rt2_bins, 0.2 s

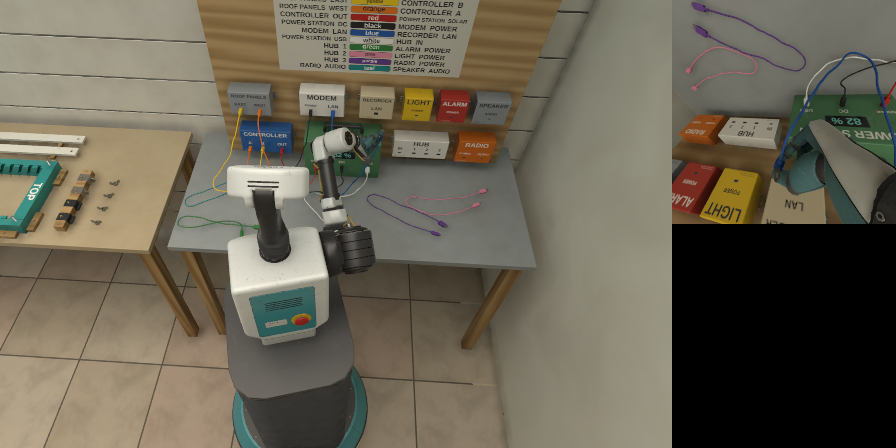R 569 -416 1084, 53 -85 0, 11 7 -99, 2, tips 15 33 125, 16 57 126, 7 45 63, -10 43 56, -22 42 51. Base. Camera -564 -7 2168, 59 -14 -80, -21 -98 1

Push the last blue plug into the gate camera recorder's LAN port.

0 151 132 134 117 146 141 255 128 128 128 128 128 128 128 128 128 128 128 128 128 128 128 128 128 128
